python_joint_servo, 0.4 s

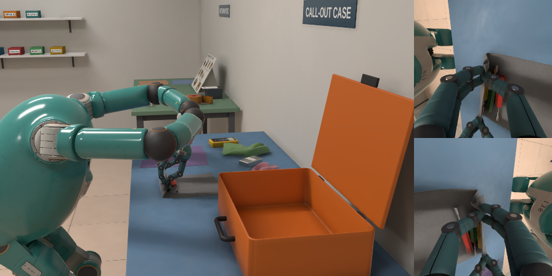R joints 113 56 -72 101 -62 99 73, 411 -103 855, -44 0 -90, -90 0 44, 0, tips 0 -6 146, 12 3 147, -12 4 146. L joints 120 48 -80 95 -59 93 74, 413 44 853, -44 0 -90, 90 1 -44, 0, tips 0 5 145, 12 -6 146, -12 -6 147. Torso joints 345. Base. Camera 346 -1591 1419, 13 95 -27, 99 -14 -1
right.servo_j([1.968, 0.976, -1.258, 1.768, -1.083, 1.728, 1.272])
right.gripper.move(0.000)
right.move_thumb(0.000, -0.006, 0.146)
right.move_index(0.012, 0.003, 0.147)
right.move_middle(-0.012, 0.004, 0.146)
left.servo_j([2.090, 0.833, -1.392, 1.664, -1.024, 1.631, 1.293])
left.gripper.move(0.000)
left.move_thumb(0.000, 0.005, 0.145)
left.move_index(0.012, -0.006, 0.146)
left.move_middle(-0.012, -0.006, 0.147)
torso.move(0.345)
base.move(0.000, 0.000, 0.000)

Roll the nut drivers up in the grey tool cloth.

right.servo_j([1.949, 0.925, -1.273, 1.624, -1.052, 1.788, 1.189])
right.move_thumb(0.000, 0.017, 0.133)
right.move_index(0.012, -0.013, 0.138)
right.move_middle(-0.012, -0.011, 0.138)
left.servo_j([2.060, 0.783, -1.401, 1.519, -0.986, 1.698, 1.204])
left.move_thumb(0.000, -0.016, 0.133)
left.move_index(0.012, 0.008, 0.139)
left.move_middle(-0.012, 0.011, 0.138)
